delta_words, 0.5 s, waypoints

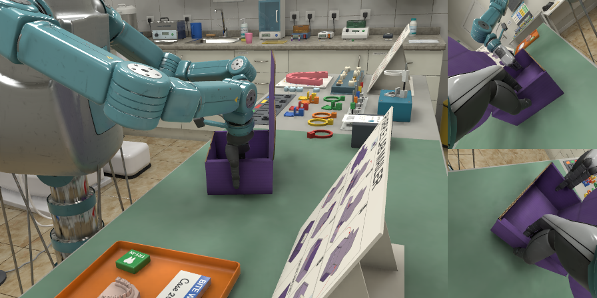R 12 432 942, -1 94 -35, 10 35 93, 0, tips 17 37 122, 20 56 122, 6 45 63. L 26 398 1170, -1 98 -21, 3 21 98, 0, tips 16 -36 123, 17 -54 125, 7 -45 63. Base. Camera 1300, -2 34 94, 100 5 0

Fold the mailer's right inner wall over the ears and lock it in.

R left 1 down 2 away 1 tipaway 1 tipleft 1 open 1t500499500i499501500m500500500 L left 1 down 6 away 1 tipaway 0t503474489i506529483m500500501 B500500500
